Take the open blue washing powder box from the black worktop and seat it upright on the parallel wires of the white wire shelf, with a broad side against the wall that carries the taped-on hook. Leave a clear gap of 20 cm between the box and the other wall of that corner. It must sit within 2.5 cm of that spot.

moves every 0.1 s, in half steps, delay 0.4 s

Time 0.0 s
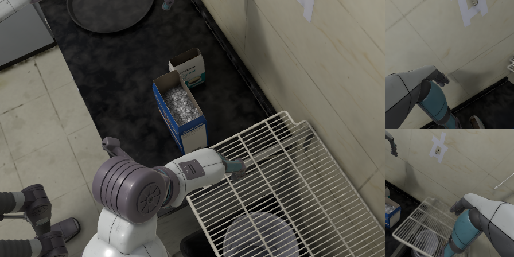C565 R482714316501600500589499546119t521486652i530630654m506630655e436733219 L476736455500600500411500455119t521513652i530370654m506370654e363742483

hold
R497500510t500503501i500497501m500496500e503492503 L496500507
R494498526501500498500t500507501i500493501m500493500e506482505 L489500520
R487496554502502494500t500510501i500490501m500490500e514472511 L481500536
R479494582504504493500t500511500i500490500m500490500e532476537 L475500549
R474498598504504493500t500510500i500491500m500489500e546488564 L477502546
R473504605503502490500t500510500i500490500m500489500e545484565 L485500534
R474512603503502490500t500510500i500490500m500489500e542488566 L493500515
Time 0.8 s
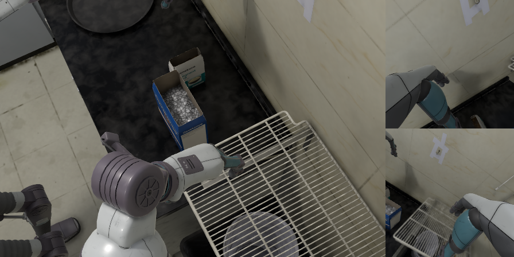C565 R481714320502600501589498546112t521492653i530623655m506625654e436732220 L475736458500600500411500455119t521513652i530370654m506370654e361742483

R474520598505502491500t500511500i500490500m500489500e536486563
R471530595505502491500t500511500i500490500m500489500e531490560
R469538594505502491500t500510500i500489500m500489500e530502567 L500500500
R469550591505504491500t500508500i500496500m500495500
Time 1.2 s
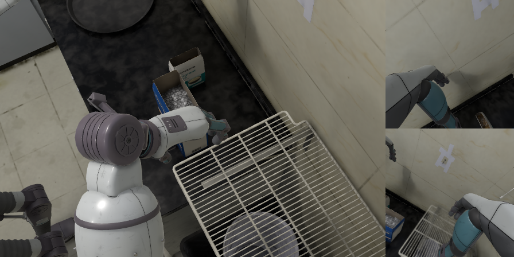C565 R475715344509600503590491543082t521507653i530609655m506609654e447727235 L470736467500600500411500455119t521513652i530370654m506370654e355743487

R470558587505504491500t500502500i500496500m500496500
R471568579505502491500t500502500i500497500 L500500500
R471572570505502491500e513520547
R472580562505502491500t500508499i500494499m500497499e509512536
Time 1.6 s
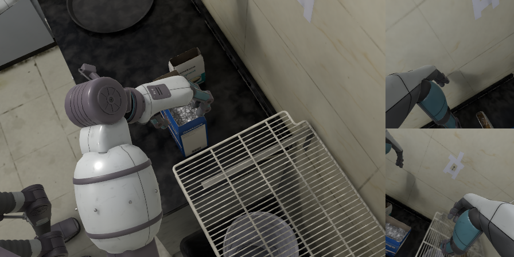C565 R469722364516599505590484541057t521519653i530597655m506596655e454727249 L470736467500600500411500455119t521513652i530370654m506370654e355743487

R471584557505502491500t500499500i500499500m500499500
R472590552504502493500t500499500i500501500e506524536 L500502500
R475594549504502493500m500501500e506518534
R476592545505502491500m500501500e503522537
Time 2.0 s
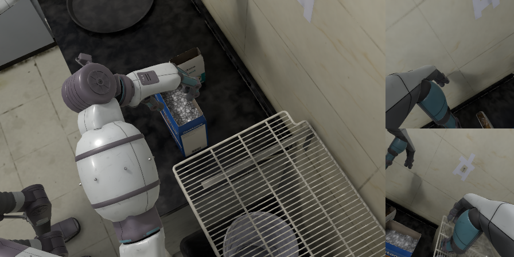C565 R464735378521597508590477538053t521521653i530594655m506594654e457731259 L470736467500600500411500455119t521513652i530370654m506370654e355743487

R474594544504502493500e504520539
R473592545504502493500e507500545
R475594546505504491500e512478554
R476588542504504493500e514468558
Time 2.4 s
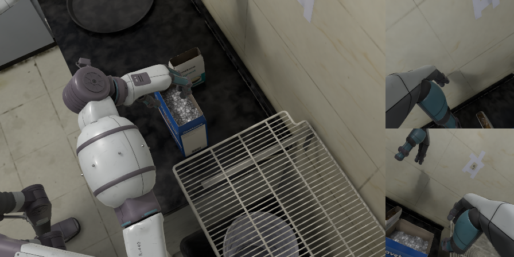C565 R458757390528595510589470536052t521521653i530594655m506594654e459737269 L470736467500600500411500455119t521513652i530370654m506370654e355743488

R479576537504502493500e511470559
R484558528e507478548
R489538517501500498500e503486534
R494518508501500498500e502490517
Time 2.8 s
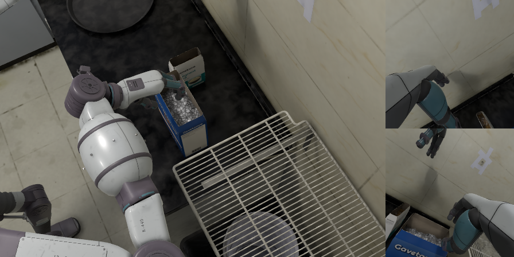C565 R453777400534593512587464532052t521521653i530594655m506594654e461734281 L470736466500600500411500455119t521513652i530370654m506370654e355743487

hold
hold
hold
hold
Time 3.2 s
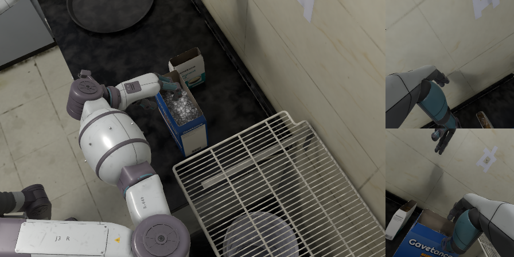C565 R451786405537592513587461532052t521521653i530594655m506594654e462731289 L470736467500600500411500455119t521513652i530370654m506370654e355743487

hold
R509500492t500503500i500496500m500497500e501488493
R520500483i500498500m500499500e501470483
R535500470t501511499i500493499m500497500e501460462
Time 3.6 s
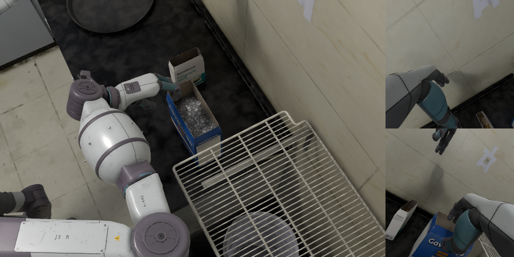C565 R451786405537592513587461532052t521521653i530594655m506594654e462731289 L470736467500600500411500455119t521513652i530370654m506370654e355743488

R546498460t500502500i500499500e497468441
R546500457t500504500i500496500
R541498463t499497500i500502500
R529500475
